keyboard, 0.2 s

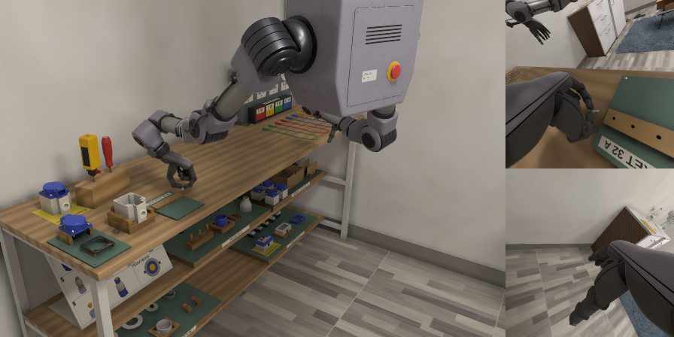R 368 583 1689, -1 100 5, 99 0 14, 96, tips 15 -12 123, 26 105 124, 5 106 125, -16 106 122, -40 102 103. L -232 655 1377, 6 99 -13, -96 2 -26, 0, tips 15 -36 108, 21 -54 110, 5 -44 68, -12 -41 61, -27 -39 55. Base. Camera 1455, 0 39 92, 100 -1 0

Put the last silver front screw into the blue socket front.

L> a8 r5 s7 i4 q7 j4
